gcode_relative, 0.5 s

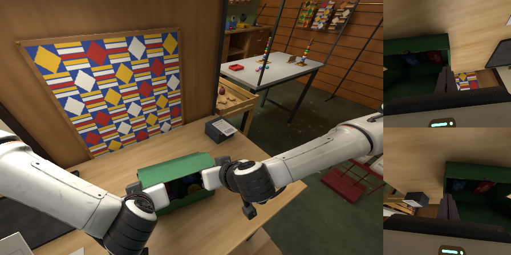R 455 -144 903, 67 10 -74, -10 99 4, 2. L 425 77 904, 67 9 -74, -18 98 -3, 2. Base. Camera 153 -18 1364, 75 -17 -64, -22 -98 0

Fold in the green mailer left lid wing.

T1 G91 G1 X-2.6 Y-0.4 Z-0.5 A-0.3 B1.0 C0.0 S17.7
T2 G91 G1 X0.0 Y0.0 Z0.0 A0.0 B0.0 C0.0 S0.0
